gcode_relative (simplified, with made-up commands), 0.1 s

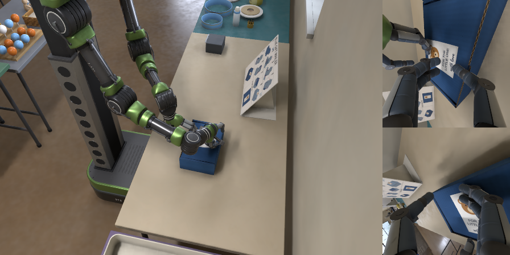R 639 -182 118, 29 54 -79, -38 -69 -61, 49, tips 0 -33 146, 12 32 147, -12 33 147. L 513 -195 111, 73 -1 -68, -68 1 -73, 23, tips 0 21 145, 12 -19 147, -12 -19 146. Base. Camera 736 -1104 1243, -16 64 -75, 97 23 -1

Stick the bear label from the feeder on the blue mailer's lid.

T1 G91 G1 X0.1 Y-0.7 Z6.2 A0.0 B0.0 C0.0 S62.2
T2 G91 G1 X-13.5 Y13.5 Z5.2 A0.1 B-1.1 C0.0 S29.8
